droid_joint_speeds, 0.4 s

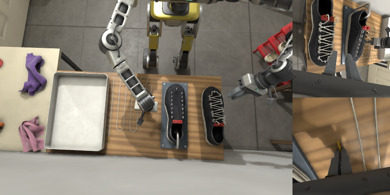R joints 94 19 -114 61 -75 72 42, 564 -143 862, 0 0 -100, -6 -100 0, 3. L joints 129 55 -124 93 -50 58 19, 518 223 1075, 30 -50 -81, -17 -87 47, 20. Torso joints 386. Base. Camera 687 -129 1866, -18 -2 -98, -5 100 -1

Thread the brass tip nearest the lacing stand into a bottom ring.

[0.28, 0.07, -0.01, 0.23, 0.09, 0.15, -0.11, 1.00, 0.00, 0.00, 0.00, 0.00, 0.00, 0.00, 0.00, 0.81, -0.001, 0.000, 0.000, 0.000]
